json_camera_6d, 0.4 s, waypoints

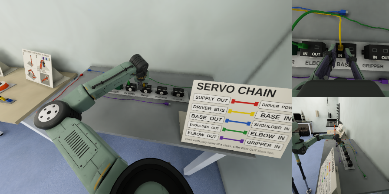R -16 -89 702, 7 25 96, 99 9 -9, 25. Base. Camera 502, 0 -72 -70
{"arm": {"position": [-0.016, -0.089, 0.702], "rotation": [0.106, -0.963, 0.246, 0.992, 0.085, -0.092], "gripper": 0.025}, "base": [0.000, 0.000, 0.000]}

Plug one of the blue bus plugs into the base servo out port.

{"arm": {"position": [-0.022, -0.158, 0.573], "rotation": [0.085, -0.994, 0.069, 0.992, 0.078, -0.098], "gripper": 0.025}, "base": [0.000, 0.000, 0.000]}
